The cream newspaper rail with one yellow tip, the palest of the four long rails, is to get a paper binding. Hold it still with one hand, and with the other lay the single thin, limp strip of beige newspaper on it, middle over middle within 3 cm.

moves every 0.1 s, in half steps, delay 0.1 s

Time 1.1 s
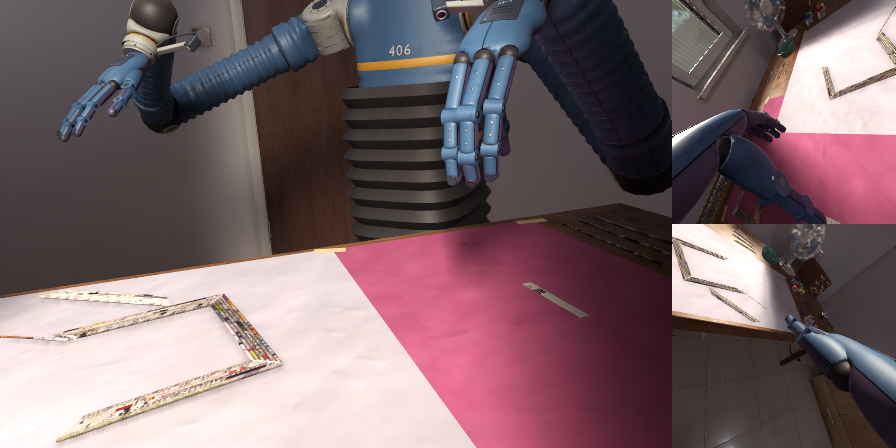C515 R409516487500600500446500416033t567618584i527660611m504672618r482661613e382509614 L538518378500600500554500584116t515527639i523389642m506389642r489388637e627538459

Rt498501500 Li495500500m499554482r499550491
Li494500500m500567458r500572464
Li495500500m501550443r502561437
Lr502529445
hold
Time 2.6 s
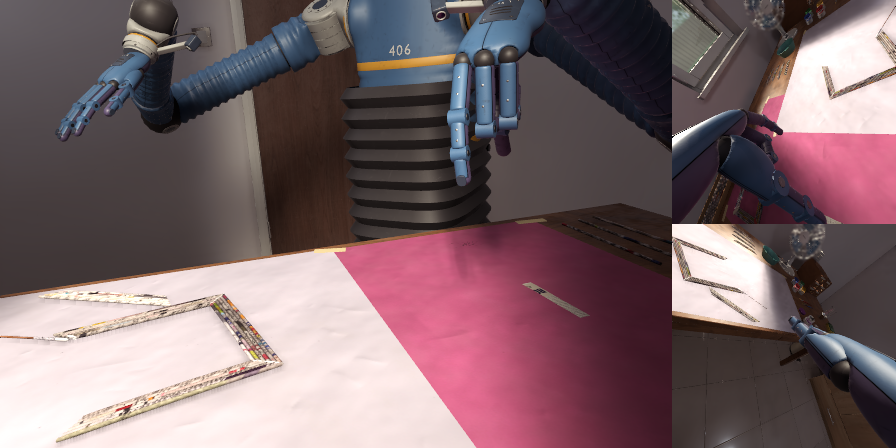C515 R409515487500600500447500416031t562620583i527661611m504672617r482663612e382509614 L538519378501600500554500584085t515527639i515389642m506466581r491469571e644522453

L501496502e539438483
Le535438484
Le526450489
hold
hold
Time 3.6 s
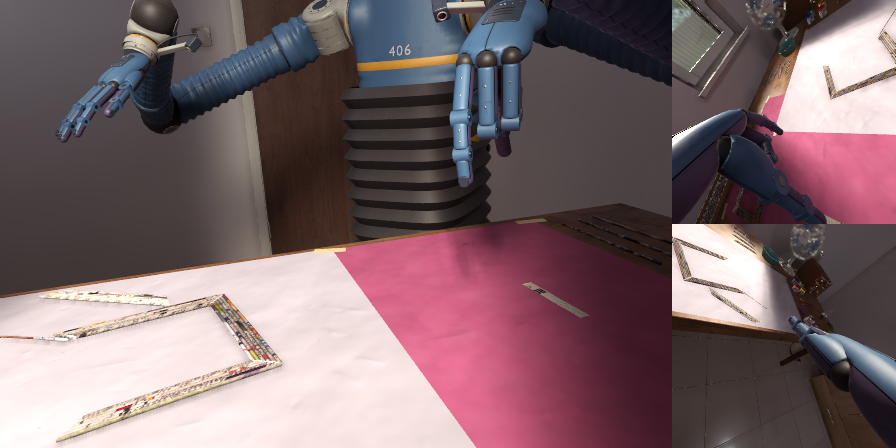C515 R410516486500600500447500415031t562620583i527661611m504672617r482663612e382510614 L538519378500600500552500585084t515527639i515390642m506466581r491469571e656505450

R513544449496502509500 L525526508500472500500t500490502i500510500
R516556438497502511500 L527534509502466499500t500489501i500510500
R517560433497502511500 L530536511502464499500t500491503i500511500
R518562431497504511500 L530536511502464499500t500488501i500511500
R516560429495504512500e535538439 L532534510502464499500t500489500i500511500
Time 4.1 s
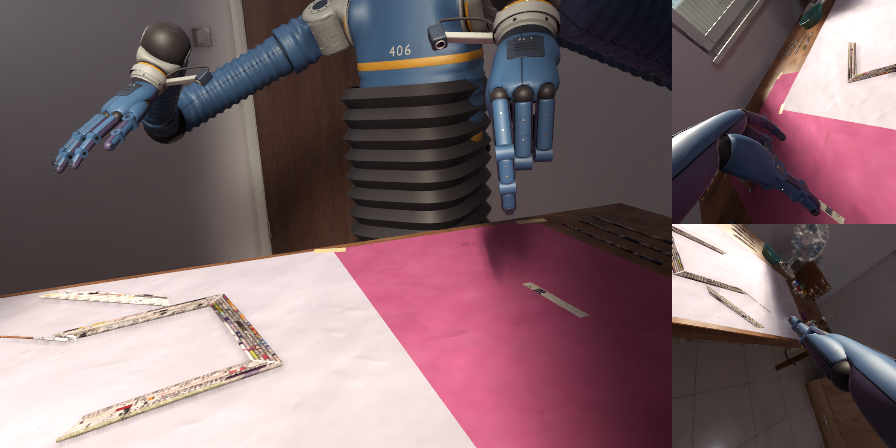C515 R413530471492600498445494417031t562620583i527661611m504672617r482663612e386516603 L545528380500600502527499596061t515512644i515406642m506466581r491469571e659508452

R516560429495504514500e538538440 L532534512502464499500t500490498i500510500
R516562431495502514500e538534442 L530534511501464498500t500495500i500510500
R516562431495502512500 L530536511501464498500i500511500
R516562431495502512500e528510443 L528536511502464499500t500498498i500511500
R517558433495502512500e513482441 L528534511500464500500t500495498i500511500
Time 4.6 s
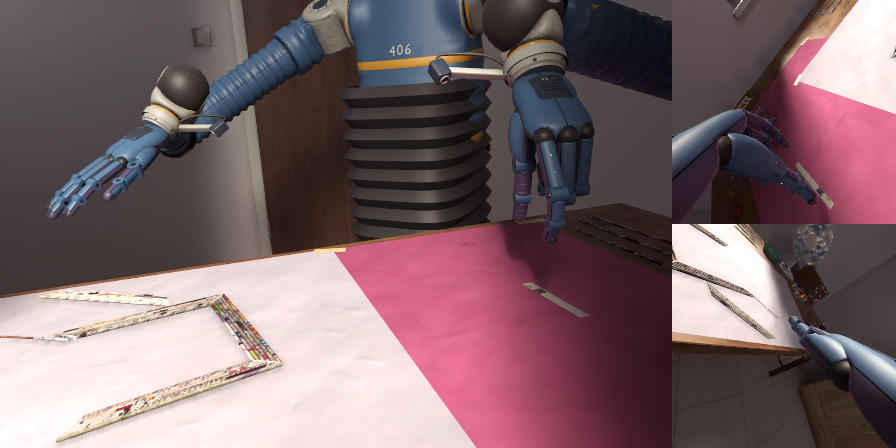C515 R417547452481598496444486419031t562620583i527661611m504672617r482663612e395524588 L553538382499600503494497600043t515502644i515423642m506466581r491469571e662512455

R513548441497502511500e503464443 L527530509499468498500t500496500i500505500
R507536459498502507500e505476457 L521522509501476498500t500493501i500505500
R506520476497502505500e507492473 L512512507502484499500t500491501
R504508491 L504502505t500489501
L501498504t499493501
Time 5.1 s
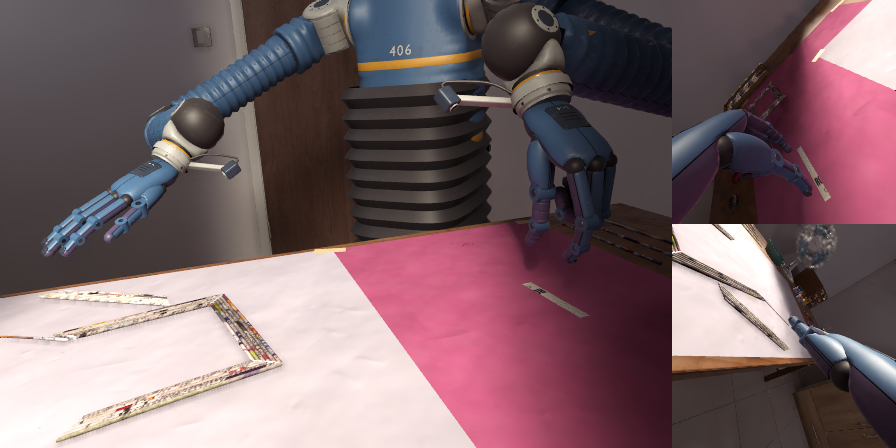C515 R419557440474596494443480420031t562620583i527661611m504672617r482663612e397519577 L558545384498600504472496596029t516493644i515433642m506465581r491469571e662516457

Lt499497501i500505499m501501498r500500498
Lt499499500i500501500m501501500r501500500
Lt499496500i500499500
Lt499497500r500500501
Lt499496500
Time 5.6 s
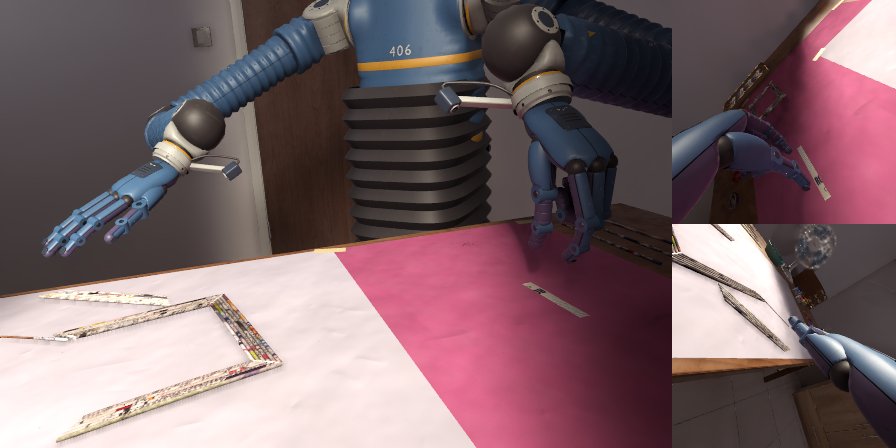C515 R419557439474596494443479420031t562620583i527661611m504672617r482663612e397519576 L558545384499600504472496596023t516488644i515434642m507465581r492469571e663516458

R499494504 L499492504t499499500i500501500m500501500
Lt499497500i500504499m500501497r500499497
L499492502t499498500i499500500m500501500r500500499
R499496502 Lt499499500i500501500
Lt498496500i500502499m500501498r500500499
Lt498498500i500499501m500501500r500500501
R501502502 L499500504i500501500e498496499
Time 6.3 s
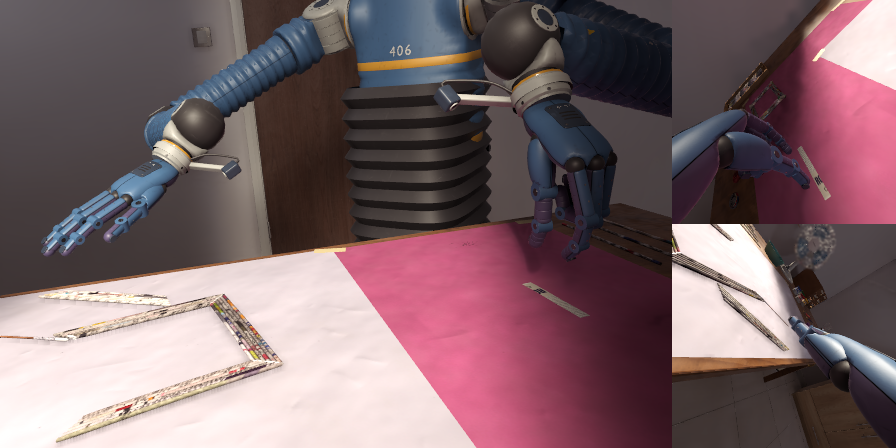C515 R419557440474596494443479420031t562620583i527661611m504672617r482663612e397519576 L558545384499600504472496596021t516486645i515436642m506464580r491469569e662516457

R501518502e501500498 L499508504t499497500i500502500m500501498r500500499
R500536500e501496496 L501522502t499498500i500499500m500501500r500500501
R499554498e498492492 L502542501500502500500r500500501
R499556496e499488490 L502546501
R500548500e500490492 L503542503
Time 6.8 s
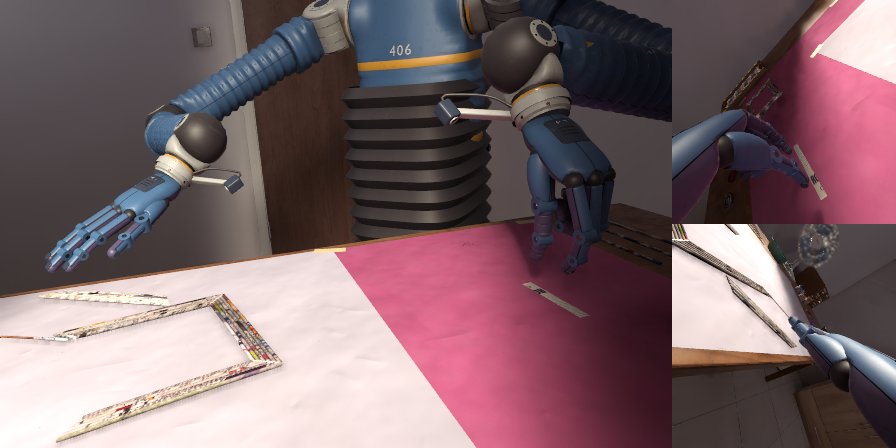C515 R419564439474596494443479420031t562620583i527661611m504672617r482663612e397518576 L558550384499600504473496596020t516485645i515435642m506464580r491469570e663516458

R498526501e500494494 L501526504
R499510502e501498496 L499518504
Ri500499502 L499514502
Rm500499502
hold
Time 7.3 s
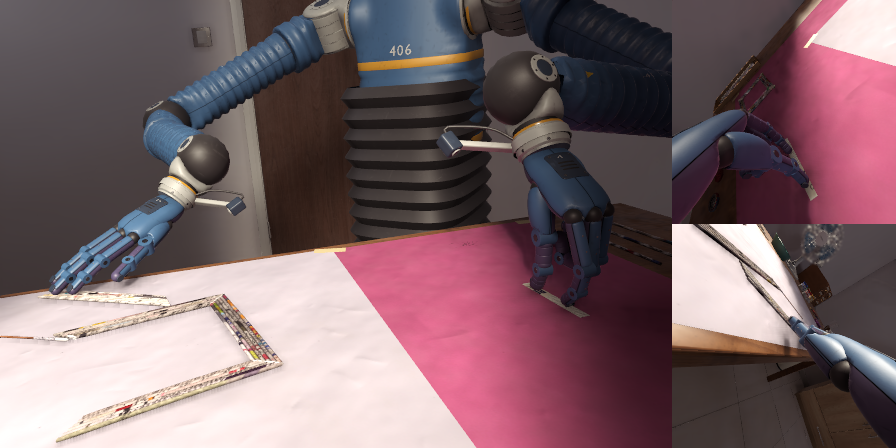C515 R419571439473596493444479420032t562620583i527662609m504673616r482663612e396516575 L559558384499600504473496596020t516485645i515435642m506464580r491469571e664519460

Rm500498502 Lt499498500i500501500
Rm500498502 Lt499494501i500505499m501502498r500500498
Rm500498502 Lt499488501i501510497m501500496r500500496
Ri500498502 Lt500477500i502519493
Lt501463498i503527488m500500496r500500496
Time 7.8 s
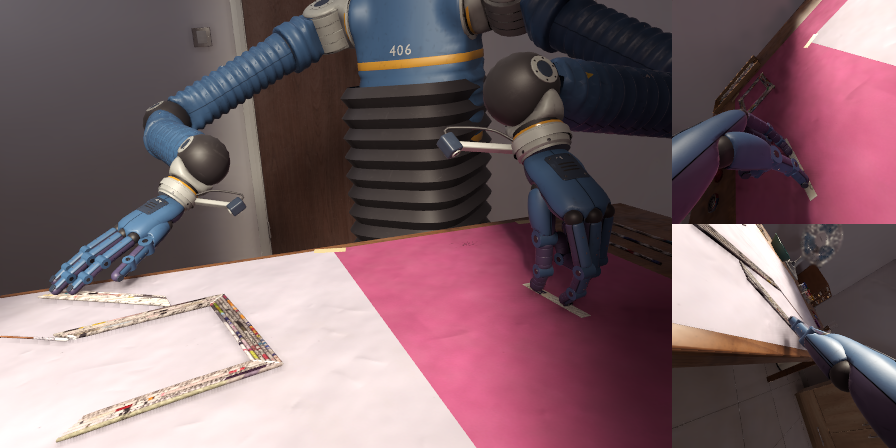C515 R419571439473596493444478420032t562620583i527662610m504673616r482663612e396516575 L559558384498600504473496596017t516484645i515440641m506464579r491469569e664519460

Ri500497503 Lt501462496i503524489m500500496r500499496
Rm500497503 L501502502t501467494i503518493m500500496
Lt501468493i503519492m500500496r500499497
Lt498506499i499489507m500504504r500501507
Lt498503499i499493505
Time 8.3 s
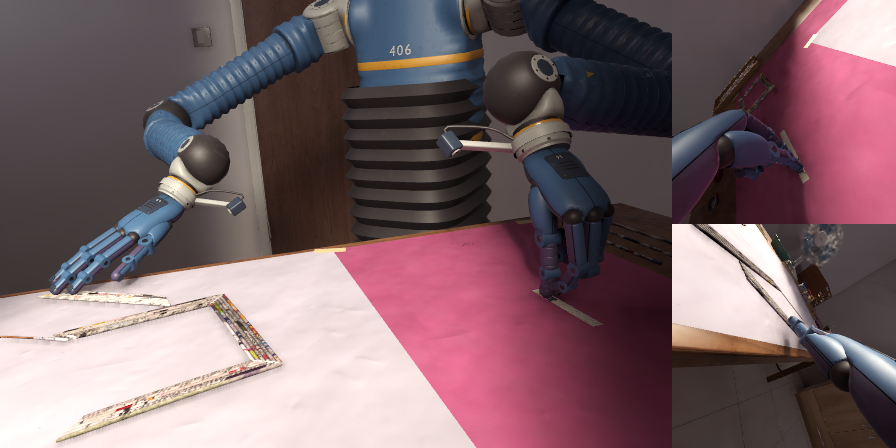C515 R419571439473596493444478420031t562620583i527661611m504673617r482663612e396516575 L559558384498600504473495596000t517465645i516455637m506461575r491467563e664519460

Lt498499499i498496504
Ri501498503 Li499502501
L499500504t498496499i500504500
Ri501497503m500498503 L499498504t498505500i500496500
Ri501498502 L499494504t497510501i500491500
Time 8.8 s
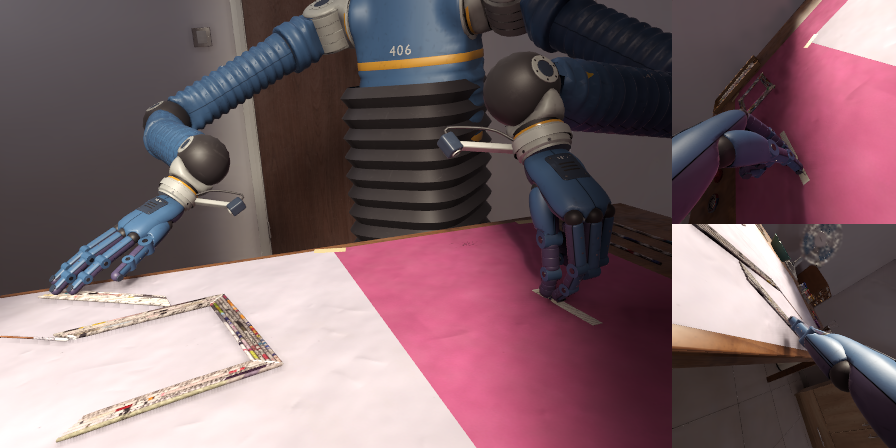C515 R419571439473596493444478420031t562620583i527661611m504672617r482663612e396516575 L559558384498600504473496596000t517467644i515450642m506464579r491469571e664519460

L499486502t497516500i500487500
Ri501497503 L500480500t498518500i500488500
L501476498t499511500i500492500
L502484493t499505500
Rm500498502 L503490487502500499500
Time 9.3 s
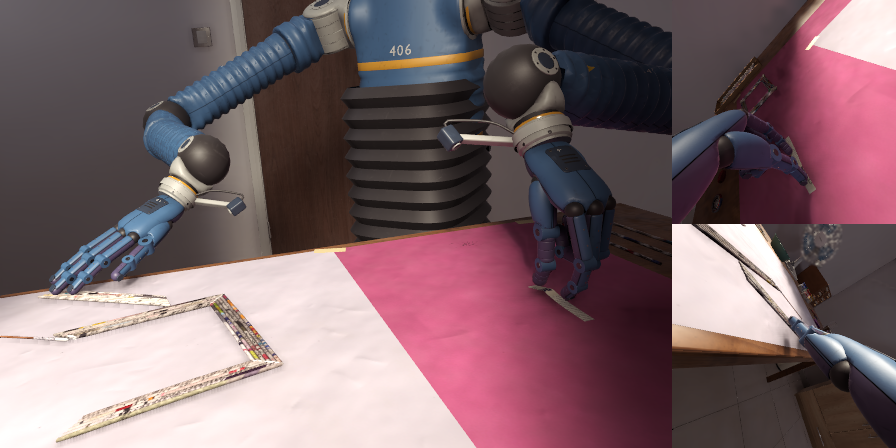C515 R419571439473596493444478420031t562620583i527661611m504673618r482663612e396516575 L559555384499600504473496596017t516483644i515435642m506467580r491469571e664518460

Ri500498503 L502494485t499500500
L505494486
R501500504 L503494489501500502500
L502494491
L501494496500500500500
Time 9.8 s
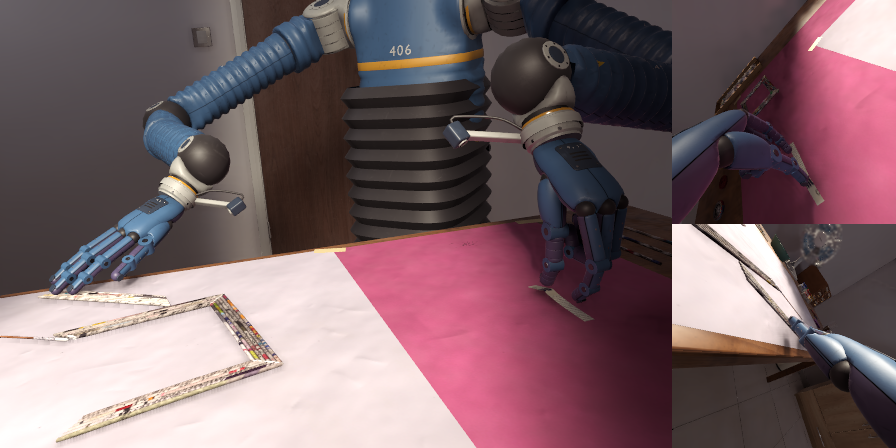C515 R419571439473596493444478420031t562620583i527661611m504672617r482663612e396516575 L560555380498600505473494596018t516483645i515434642m506466580r491469571e663518459

Rm501497502 L500496500
Ri501498502
hold
Rm500498502 Lt499501499m500499501
Ri500497503m500499502 L498498509500502500500
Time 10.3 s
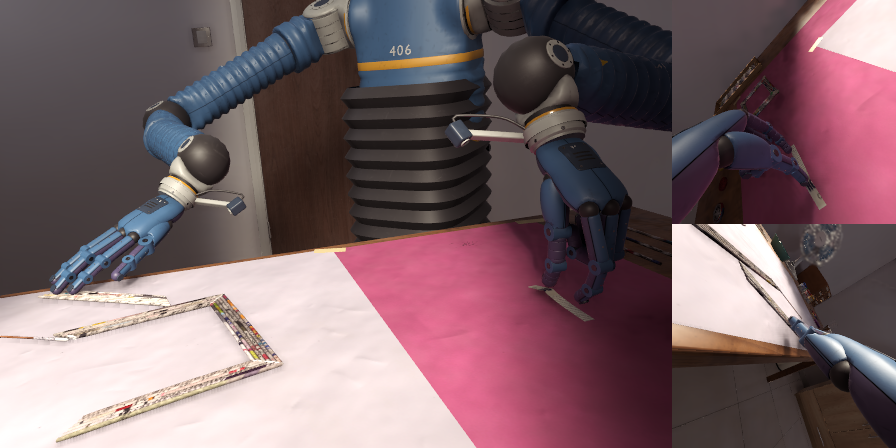C515 R419571439473596493444478420031t562620583i527661611m504672617r482663612e396516576 L560555379498600506473494596018t516483645i515434642m506466580r491469571e663518459

L496500516
Rm500498503 L497506518500502500500
Rm500497504 L497510518500502500500
L497512513
L498512507
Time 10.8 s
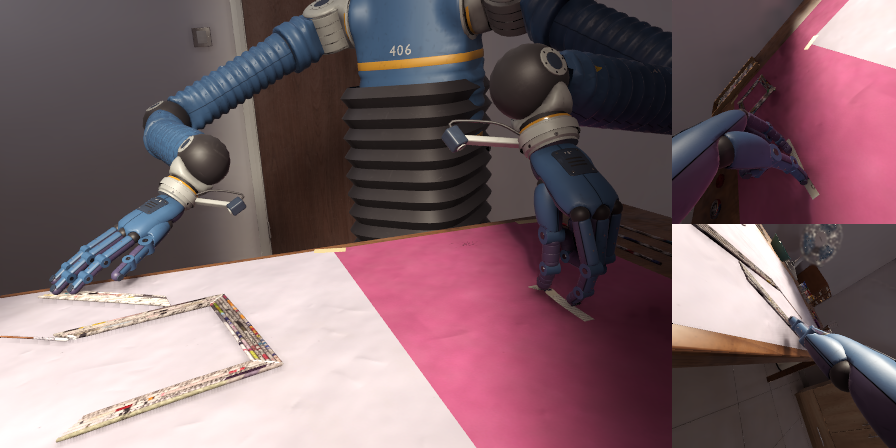C515 R419571439473596493444478420031t562620583i527661611m504672618r482663612e396516575 L559557382498600506475494597016t516481644i515434642m506466581r491469571e663518460

hold
Ri500497503
Lt499502500m501500500
hold
Ri500497504 Li500499501
Rm500498502
Ri500498503 Lt498497500i500501501
L499502502504502501500t498495500i500504501
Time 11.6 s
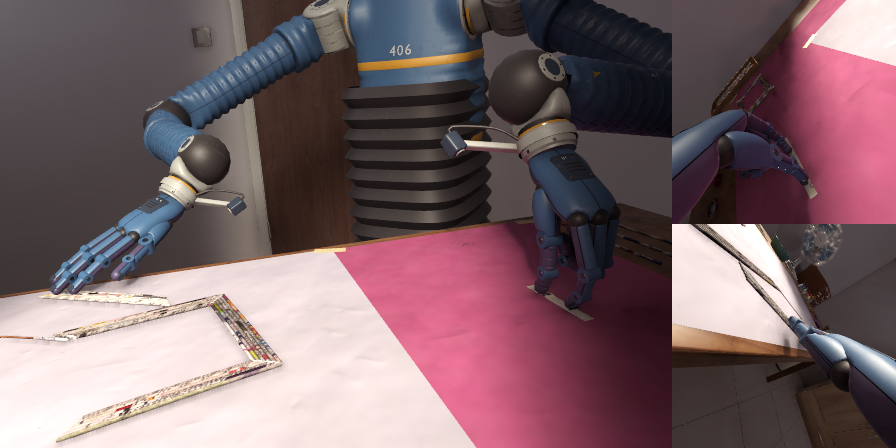C515 R419571439473596493444478420031t562620583i527661611m504672618r482663612e396516575 L559558382498600505475494597017t517482645i515434642m506466581r491469571e664519460

hold
L499502504504500501500t498495500i500505500
Ri500498502 Li500506500
Lt499490500i501511497m500500499r500500499
L499502504504500499500t500476498i503522491m500500496r500500496
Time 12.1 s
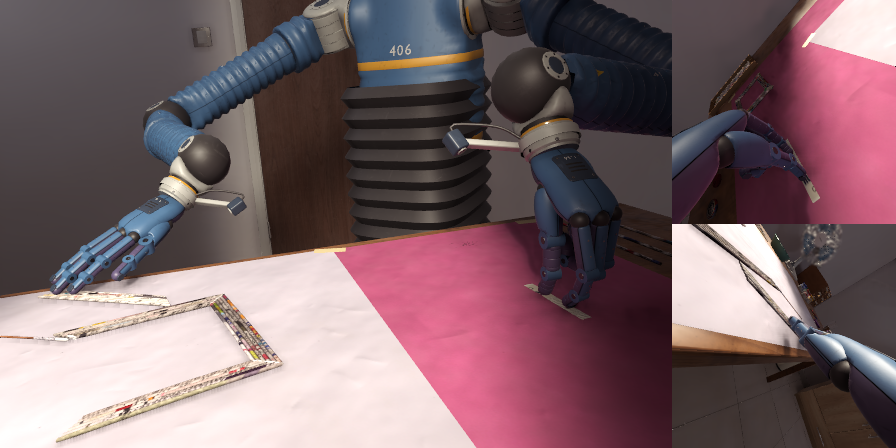C515 R419571439473596493444478420031t562620583i527661611m504672618r482663612e396516575 L559558382498600507475492597007t517475645i515440642m507466580r491469571e663519460

Lt501467496i504528487
Lt498505500i498493503m500500501r500500501
Lt498511500i499489505
Ri501497503 Lt497513499r500500503
Lt497510499m500501501
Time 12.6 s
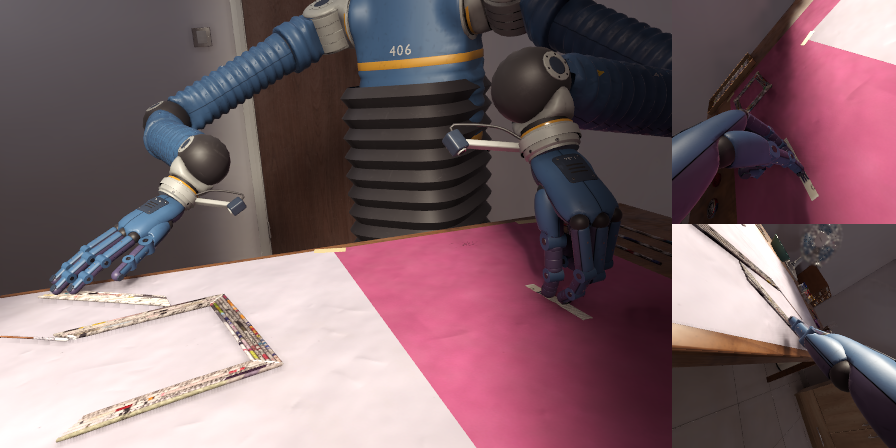C515 R419571439473596493444478420031t562620583i527661611m504672617r482663612e396516575 L559558383498600509475491596002t516472645i515445641m506465580r491469570e663519460

Rm501498502 Lt497507499
R499496502500500500500 L499496502i500497501
Lt499501500
R501498502 Lt499498500i500496502
Ri500499501
Lt499498500
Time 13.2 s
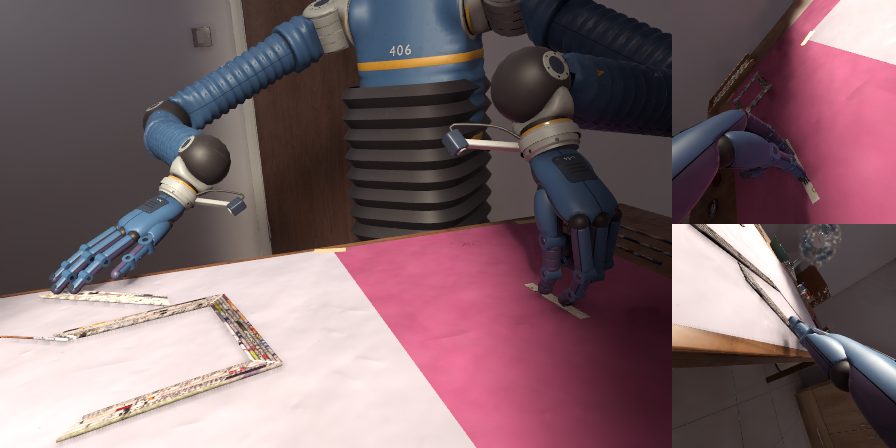C515 R419571439472596492444477421030t562620583i528660612m505671618r482663612e396516576 L559558383498600509475491596006t516476644i516443642m506466580r491469570e663519460

Ri500499501m500500501 L501496502t499501500i499494501
L501492502t499505500i499490501
Ri500499501m500500501 L499486504t499508500i499486500
L497482511498500499500
Rm500497502 L495484520496500499500i500499499
Rm500495505 L496490522494502500500i500503500
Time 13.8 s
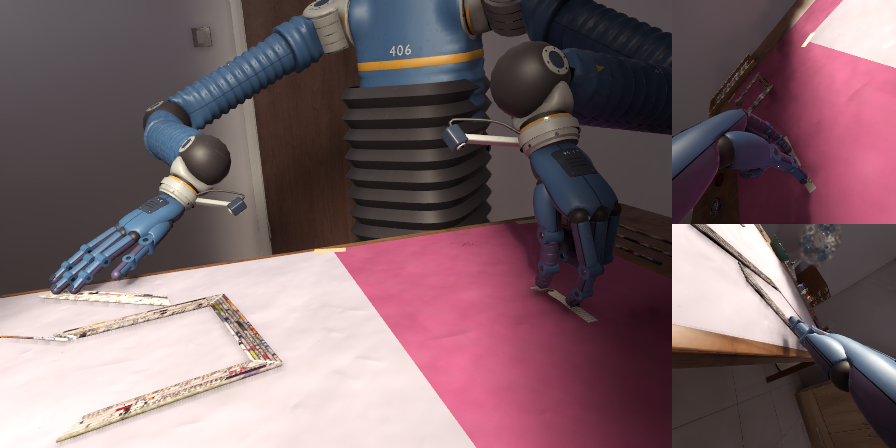C515 R419571439473596492444477421031t562620583i527660612m504672618r482663612e396516576 L559556383498600508475491596018t516481645i515430643m506467581r491469570e663519459

Rm500497502 L497494519i500504500
Rm500501499 L497496513
Ri500500501m500501498
hold
Ri500500501m500501499
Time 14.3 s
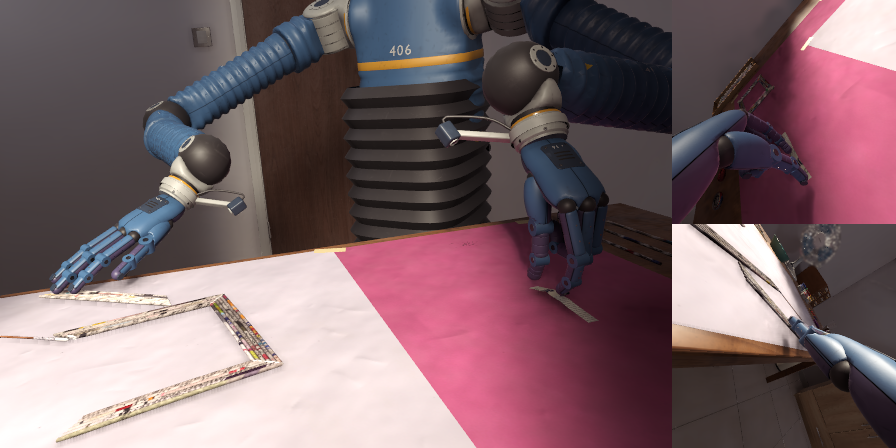C515 R419571439473596492444477420031t562620583i527660612m504672618r482663612e396516576 L558555387499600506476494597017t516482645i515433642m506467581r491469570e664519460

Ri500500499
Rm500500501 Lt499502499
Ri500499501m500499501 L501496498
Ri500501499 L502498491498498501500
L503502489m500499501
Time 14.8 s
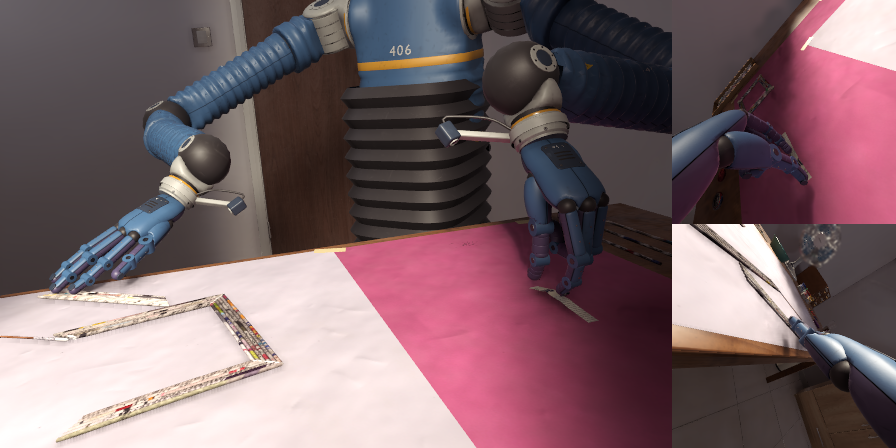C515 R419571439473596492444477420031t562620583i527660613m504672618r482663612e396516576 L558555386499600506476494597016t516481644i515433642m506466581r491469570e664519460

L504508491499496498500
Ri500500499 L503512495
Ri500500499 L500512500
Ri501500499 L499508502
hold
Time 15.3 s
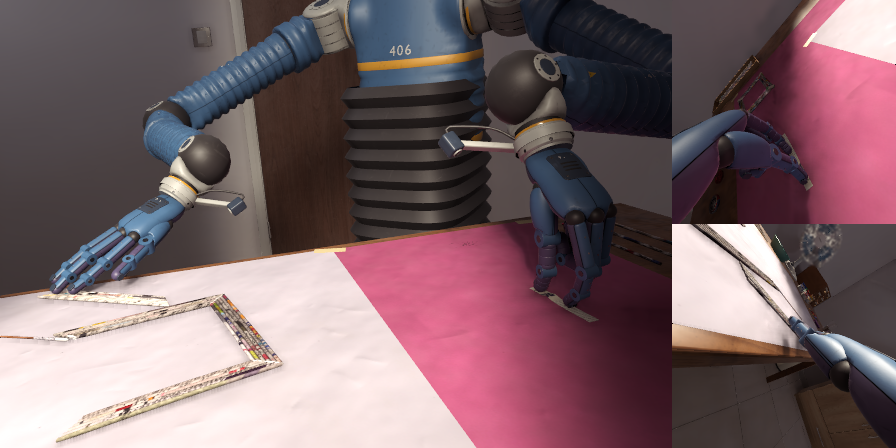C515 R419571439473596492444478420031t562620583i527660612m504672617r482663612e396516576 L559558384499600505474495596015t517481644i515434642m506466581r491469570e664520460

Ri501501497 Lt498503500m501500499
Ri501502495 Lt498504500i501499501
Ri501503494
Ri501503493 Lt497504500m500499500
Ri500501499
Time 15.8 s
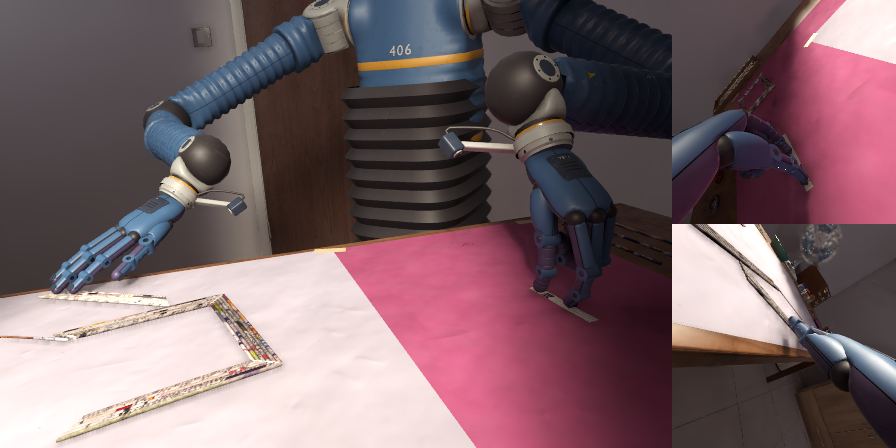C515 R419571439473596492444478420031t562620583i527661609m504672617r482663612e396516575 L559558384499600505474495596016t517482645i515435642m506467581r491469570e664520460

Ri499498504 Lt497500500i500500501
Lt498496500i500504501
L499506504i500504500
Lt499496500i500505500
Lt499496500i500506500
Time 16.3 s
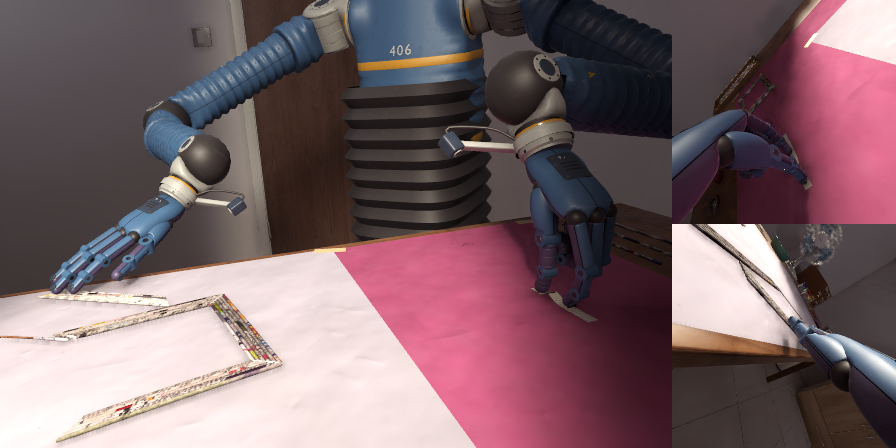C515 R419571439473596493444478420031t562620583i527661610m504672617r482663612e396516575 L559558383499600504474495596014t516480645i515436642m506466581r491469570e663520460

hold
Lt499496500i500505500
Lt499496500i500505500
Ri500499501 Li500505500
Lt499496500i500505500
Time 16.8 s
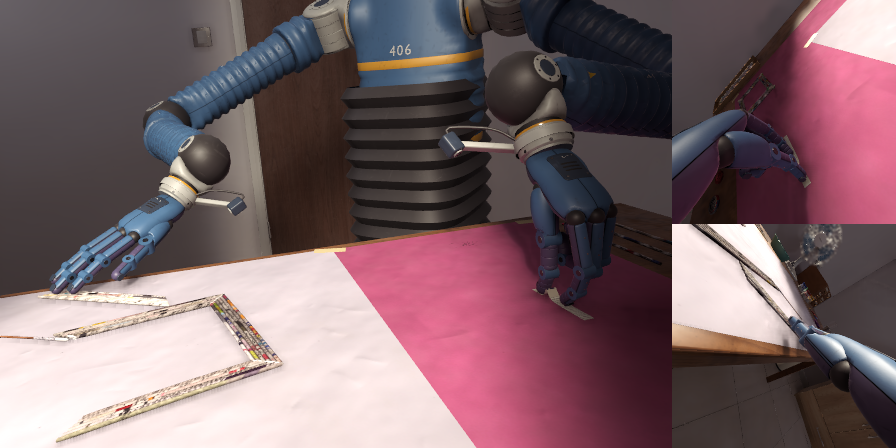C515 R419571439473596493444478420031t562620583i527661610m504672617r482663612e396516575 L559558384499600505474495596009t516477645i515441642m506466580r491469570e664520460

Lt499496500i500505500
Li500505500
Lt499496500i500505500
Li500505500
Lt499496500i500505500
